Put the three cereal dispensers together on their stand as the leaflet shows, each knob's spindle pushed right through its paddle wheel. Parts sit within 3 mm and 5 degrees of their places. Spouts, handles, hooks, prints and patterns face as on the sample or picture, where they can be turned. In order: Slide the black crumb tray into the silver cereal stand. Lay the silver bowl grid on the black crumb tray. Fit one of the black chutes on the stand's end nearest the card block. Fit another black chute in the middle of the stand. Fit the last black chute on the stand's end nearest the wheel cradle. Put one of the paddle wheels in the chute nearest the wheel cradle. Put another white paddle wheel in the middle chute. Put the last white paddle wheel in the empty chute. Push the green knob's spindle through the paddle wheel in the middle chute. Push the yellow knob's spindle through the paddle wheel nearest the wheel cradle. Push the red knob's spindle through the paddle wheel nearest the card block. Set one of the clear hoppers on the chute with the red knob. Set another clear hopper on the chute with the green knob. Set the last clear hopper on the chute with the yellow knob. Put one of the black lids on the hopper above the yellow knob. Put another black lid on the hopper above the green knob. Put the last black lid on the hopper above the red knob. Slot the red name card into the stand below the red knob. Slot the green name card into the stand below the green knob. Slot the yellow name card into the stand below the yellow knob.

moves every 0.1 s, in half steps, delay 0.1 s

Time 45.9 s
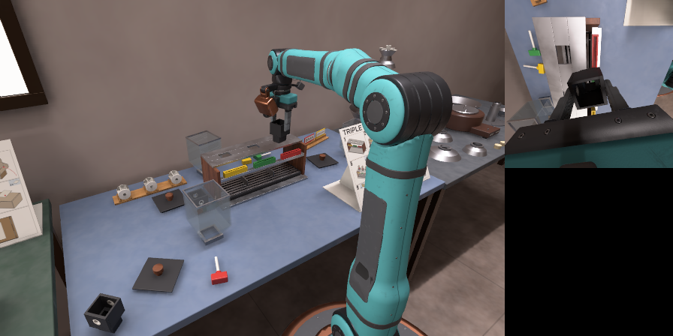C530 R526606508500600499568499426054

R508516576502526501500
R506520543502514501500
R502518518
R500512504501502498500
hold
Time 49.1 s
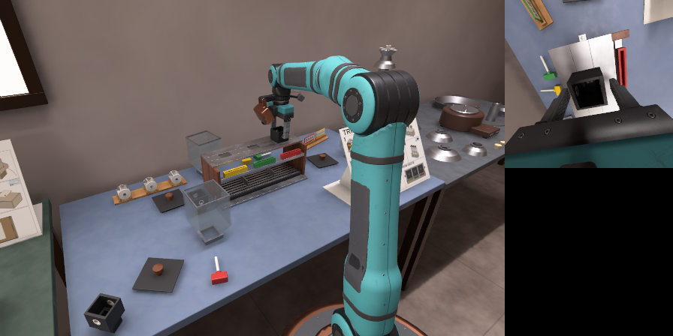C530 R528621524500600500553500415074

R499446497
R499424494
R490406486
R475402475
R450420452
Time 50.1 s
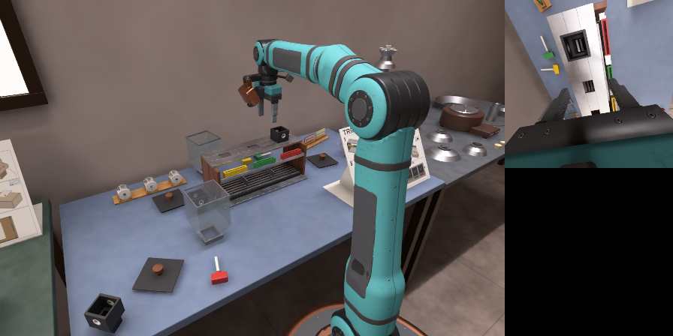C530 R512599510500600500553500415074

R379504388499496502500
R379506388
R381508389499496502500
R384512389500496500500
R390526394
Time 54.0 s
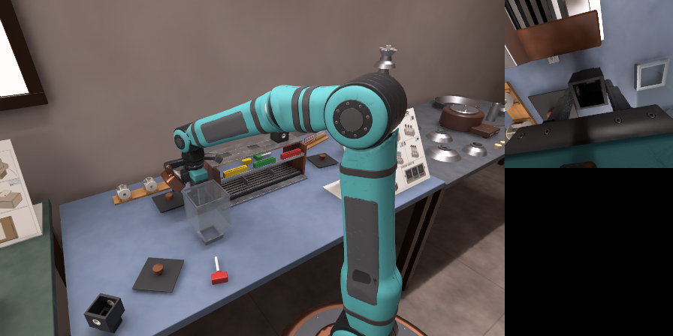C530 R452652458500600500555500416054

R503498499500500500490
R503498499500500500490
R501496498
R501490498
R503478499
R503456502
R505432503
R507402507
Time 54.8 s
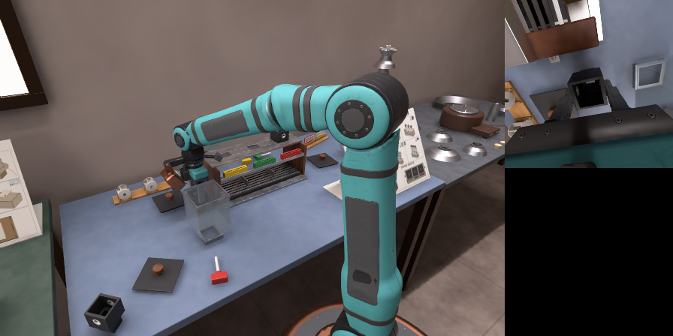C530 R453650458500600500555500416054

R512380510
R515360514
R518352517
R523354520
R528364526
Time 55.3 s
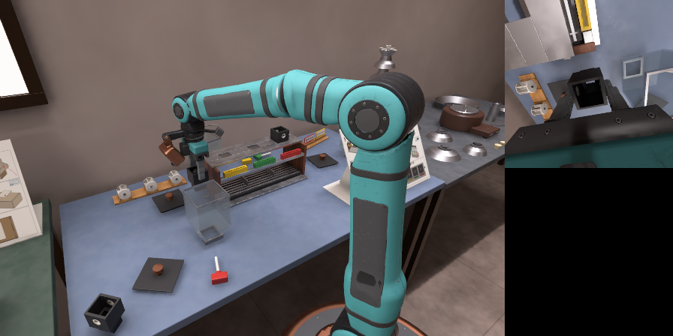C530 R455626461499600500555500416054

R543388540
R558414557500502500500
R578446578
R593472592
R606488602501502498500
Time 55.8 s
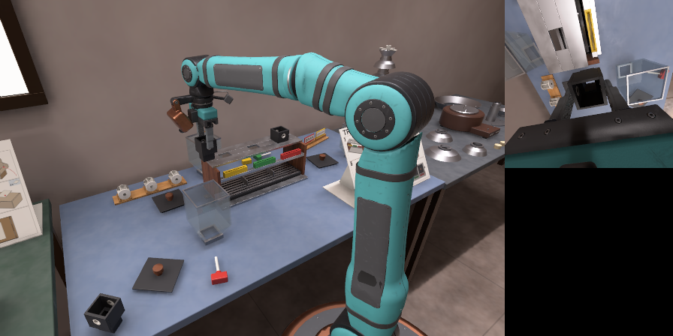C530 R464604470499600500554500416054

R608496606
R609498608501504498500
R609502608
R605508604
R596514595
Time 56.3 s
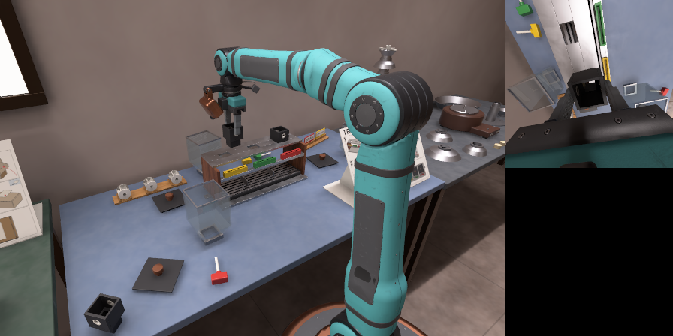C530 R485602492499600499553500415054

R577524576
R558532555
R532534532
R515526514
R505514503
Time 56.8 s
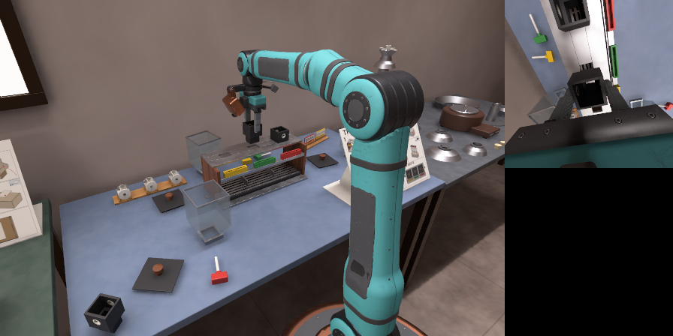C530 R501608507499600499553500415054

R501506498
hold
hold
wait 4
R499496494
hold
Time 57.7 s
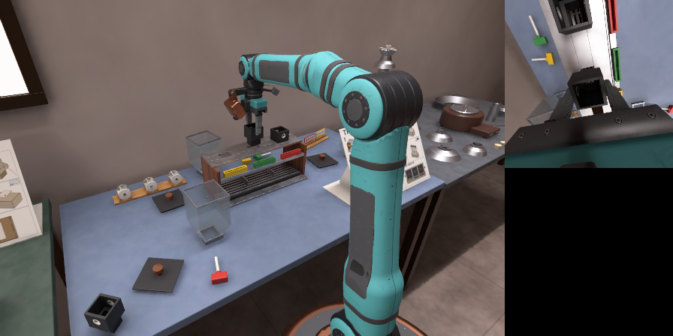C530 R502610508500600500553500415054

hold
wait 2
R501502498
R501510498
R499522497
R499532497
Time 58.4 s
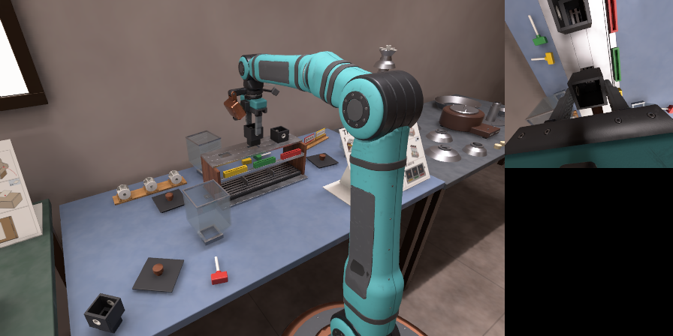C530 R501610508500600500553500415054

R499538497502500501500
R499540497
R499534497
R499526497
R501514498
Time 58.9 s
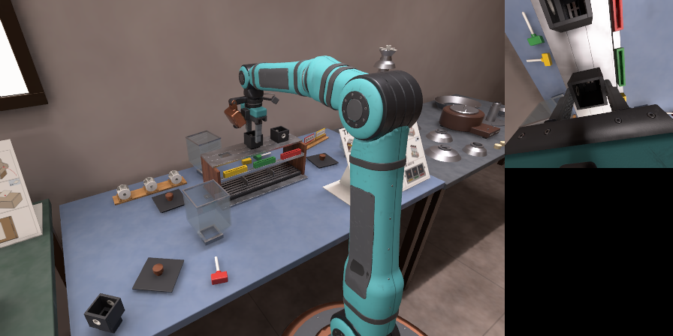C530 R501619508499600500553500415054

hold
hold
hold
R499500497500500500520
hold
hold
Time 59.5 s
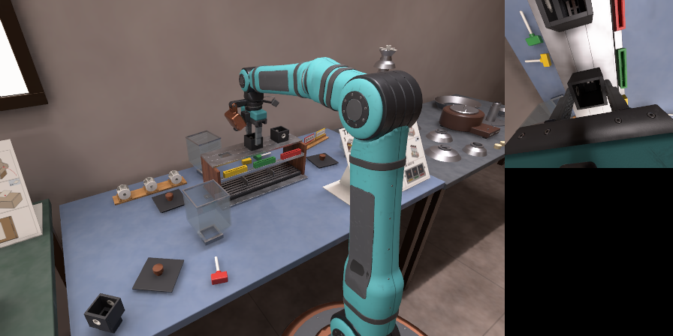C530 R501620508499600500553501415060

hold
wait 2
R501488498
R501474498
R501448498
R499426494
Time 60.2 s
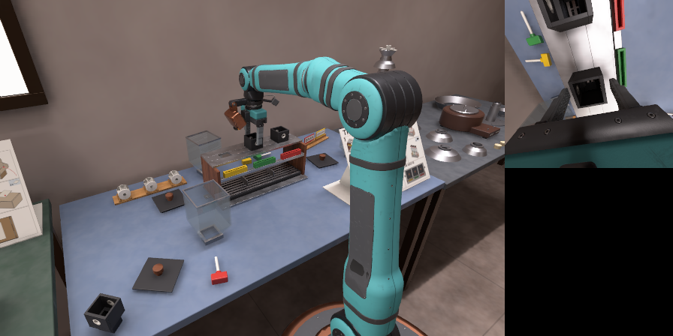C530 R501619508499600500553501415074

R493408484500498500500
R486402470500492500500
R469416443500484500500
R454438416500476500500
R440466388500470500500
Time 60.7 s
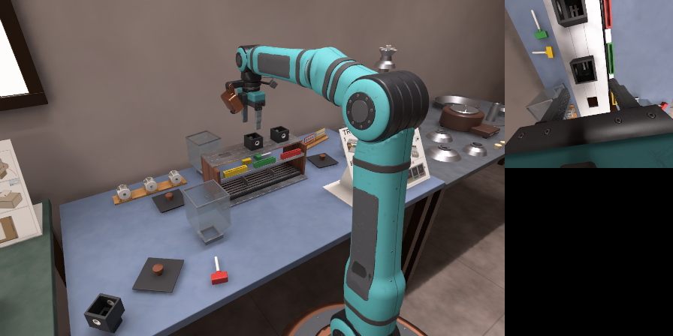C530 R498601502499600500557501418074

R431482371500464500500
R427494360500460500500
R423496357500460500500
R423498356500460500500
R423498357500460500500
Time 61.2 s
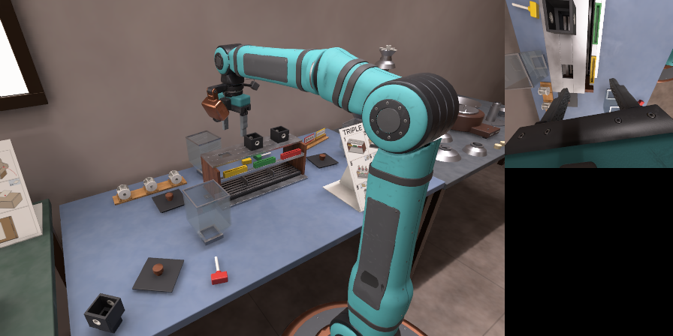C530 R484598476500600501576501435074

R424498356498460501500
R424500358498460501500
R424500359498460501500
R423502359498460501500
R425510360498466501500
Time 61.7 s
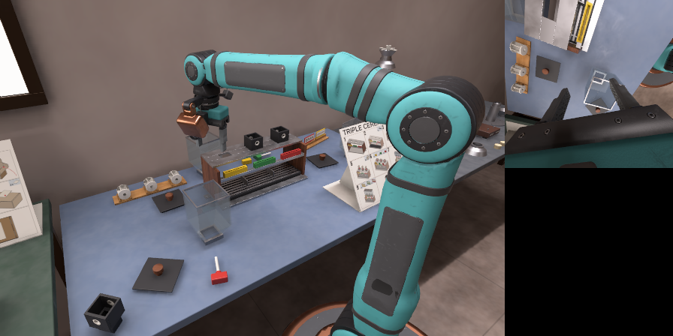C530 R469598449500600501590500457074

R427520361498472501500
R428536364498482501500
R429548367498488501500
R430562370
R430566373
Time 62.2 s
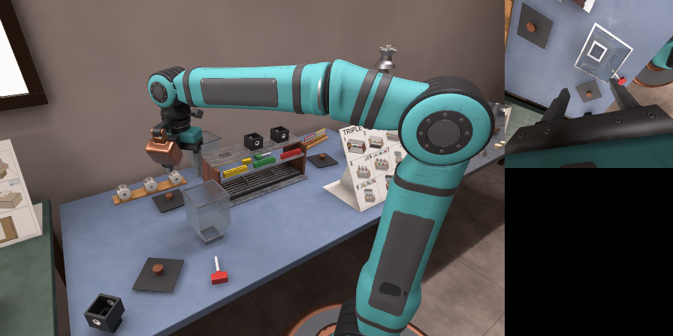C530 R452605418500600501597500476074

R432570373
R432570373
R432570372
R432570372
R430570373
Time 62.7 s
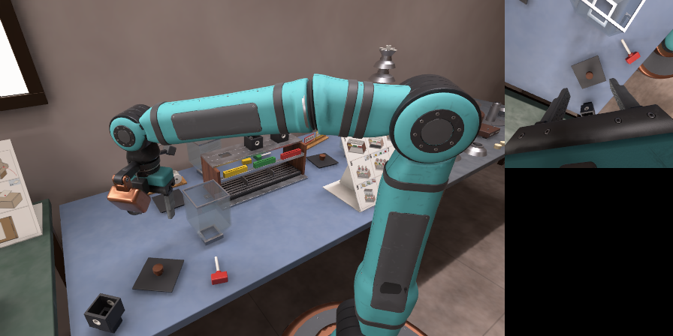C530 R438619392500600501597500476074

R432570372
R432570373
R432568374
R436566382
R443558394
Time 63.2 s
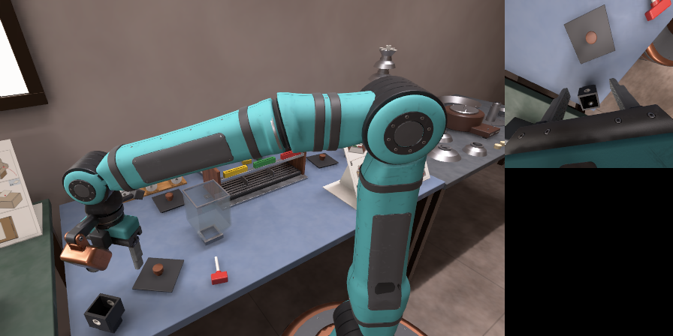C530 R424634366500600501597500476074

R455546418
R469532442
R484516467
hold
R499500496
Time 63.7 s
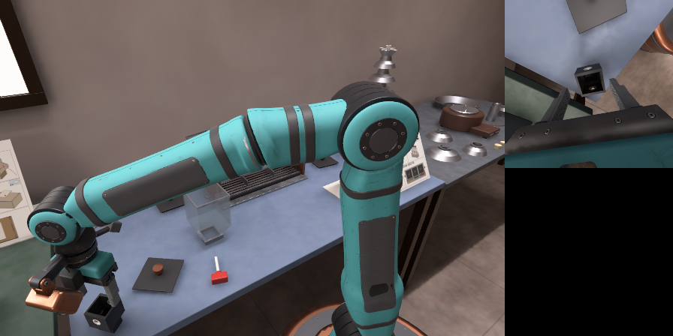C530 R416642351500600500597500476074

hold
hold
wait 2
R505496503
hold
hold
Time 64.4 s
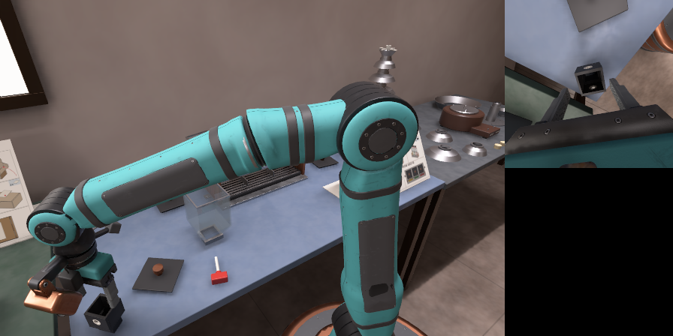C530 R415642351500600500597500476074

hold
hold
R504508499
R506520499
R508538498
R508546498
